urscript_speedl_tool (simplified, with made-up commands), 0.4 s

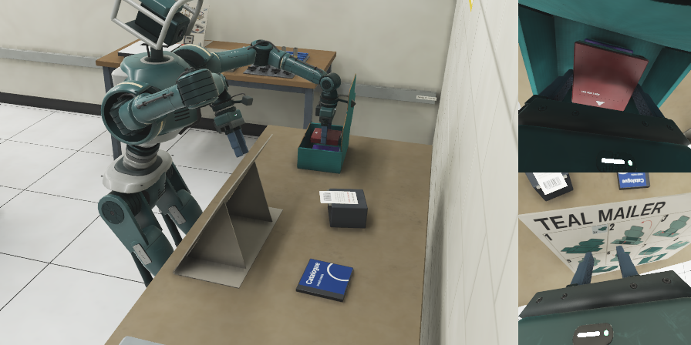R -45 720 1522, 37 86 -34, -29 -24 -92, 42. L 265 863 1977, -1 100 0, -26 -1 -97, 101. Base. Camera 1757, 1 46 89, 100 -1 0

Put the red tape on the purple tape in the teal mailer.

right: speedl(in_tool([0.000, 0.000, 0.000, 0.00, 0.00, 0.00]), a=5)
right: rq_move(159)
left: speedl(in_tool([0.000, 0.000, 0.105, 0.00, 0.00, 0.00]), a=5)
left: rq_move(43)
set_base([0.000, 0.000, 0.000])
